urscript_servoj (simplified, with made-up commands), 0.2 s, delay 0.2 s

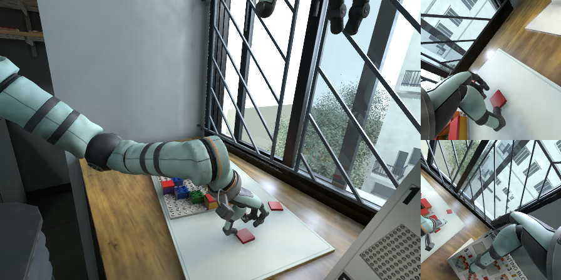R joints 129 79 -79 118 -119 102 -143, 469 -171 403, 0 0 -100, 100 0 0, 81, tips 13 -10 103, 18 89 104, 3 90 105. L joints 57 9 -45 85 41 -105 90, 551 -37 27, 0 1 -100, -100 4 0, 27, tips 13 -12 91, 13 -67 91, 5 -37 62. Torso joints 188. Camera 296 -316 356, 47 82 -33, 88 -48 5
right: servoj([2.2444, 1.3727, -1.3729, 2.0643, -2.0799, 1.7785, -2.4894])
right: rq_move(0)
right: set_thumb([0.013, -0.010, 0.103])
right: set_index([0.018, 0.089, 0.104])
right: set_middle([0.003, 0.090, 0.105])
left: servoj([0.9877, 0.1587, -0.7917, 1.4880, 0.7126, -1.8347, 1.5730])
left: rq_move(170)
left: set_thumb([0.013, -0.012, 0.091])
left: set_index([0.013, -0.067, 0.091])
left: set_middle([0.005, -0.037, 0.062])
set_torso([0.188])

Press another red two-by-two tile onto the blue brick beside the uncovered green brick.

left: servoj([0.9849, 0.1577, -0.7956, 1.4767, 0.7018, -1.8224, 1.5763])
left: rq_move(169)
left: set_thumb([0.013, -0.013, 0.090])
